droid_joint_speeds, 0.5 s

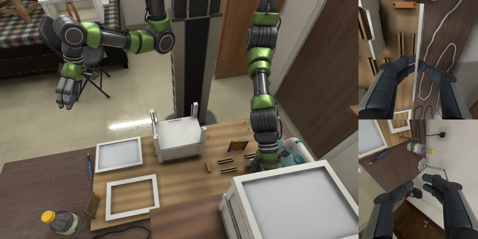R joints 64 -9 129 0 -103 -49, 324 -565 346, 71 -35 -60, 64 -1 77, 17, tips 0 -18 145, 12 16 146, -12 16 147. L joints -19 16 66 -27 -34 -145, 641 62 128, 21 0 -98, 98 -1 21, 0, tips 0 6 143, 12 -8 146, -12 -8 146. Torso joints 789. Base. Camera 833 -278 842, -59 12 -80, 21 98 -1

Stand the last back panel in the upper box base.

[-0.01, 0.00, 0.00, 0.00, 0.00, 0.00, 0.86, 0.000, 0.000, 0.000, 0.000, 0.000, 0.000, 0.000, 0.000, 0.000, -0.33, 0.04, 0.35, 0.07, -0.66, 0.07, 1.00, 0.000, 0.002, 0.002, 0.000, 0.002, 0.000, 0.000, 0.002, 0.000, 0.000, 0.000, 0.000, 0.000]
